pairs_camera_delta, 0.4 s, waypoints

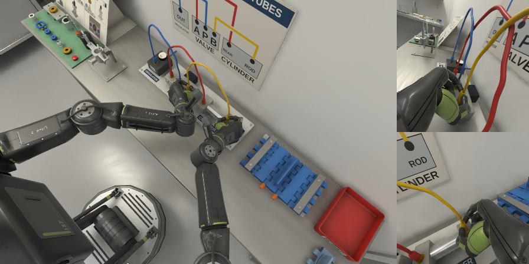R 107 -54 794, -6 -51 86, 99 -11 1, 1, tips 18 35 106, 19 58 107, 7 45 63, -10 43 56, -22 42 51. L -35 -183 842, 43 -44 79, 80 59 -10, 1, tips 19 -34 106, 19 -57 107, 7 -45 63, -11 -43 55, -22 -42 50. Base. Camera 789, 1 -37 -93

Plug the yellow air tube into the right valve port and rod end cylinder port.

R: position x=-1 y=+5 z=+10 rotation rx=-0.1 ry=-0.2 rz=+0.0 grip=-1 thumb thumb_x=+3 thumb_y=+20 thumb_z=-11 index index_x=+5 index_y=-19 index_z=-14 middle middle_x=+0 middle_y=+0 middle_z=+0 ring ring_x=+0 ring_y=+0 ring_z=+0 little little_x=+0 little_y=+0 little_z=+0 | L: position x=+1 y=+6 z=+11 rotation rx=-0.2 ry=+0.2 rz=+0.1 grip=-1 thumb thumb_x=+2 thumb_y=-21 thumb_z=-13 index index_x=+5 index_y=+19 index_z=-14 middle middle_x=+0 middle_y=+0 middle_z=+0 ring ring_x=+1 ring_y=+0 ring_z=+1 little little_x=+0 little_y=+0 little_z=+0 | base forward=+0 left=+0 turn_left=+0.0
